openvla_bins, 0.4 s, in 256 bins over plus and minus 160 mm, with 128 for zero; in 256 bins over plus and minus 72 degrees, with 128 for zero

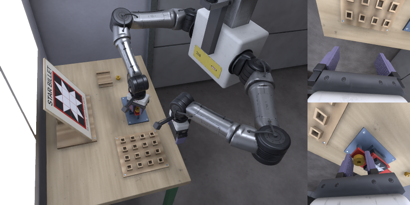R -78 32 1242, -7 66 74, -92 -33 21, 33. L 96 123 1075, -7 66 75, -28 -73 62, 94. Camera 1034, 7 -66 -75

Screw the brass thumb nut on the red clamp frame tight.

128 128 128 134 67 60 90 128 128 128 128 128 128 255
